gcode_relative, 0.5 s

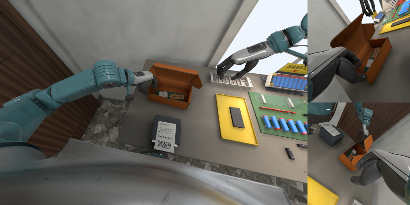R 512 -225 994, 0 0 -100, -1 100 0, 32, tips 15 23 124, 21 70 125, 4 71 125. L 446 92 906, 10 -20 -97, -81 55 -20, 32, tips 15 -23 124, 21 -70 125, 4 -71 125. Base. Camera 150 14 1304, 50 10 -86, 20 -98 0

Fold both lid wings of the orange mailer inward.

T1 G91 G1 X-16.5 Y20.6 Z-7.7 A0.0 B-20.3 C8.6 S32.5
T2 G91 G1 X4.2 Y27.5 Z4.6 A14.2 B-5.0 C-34.2 S32.3
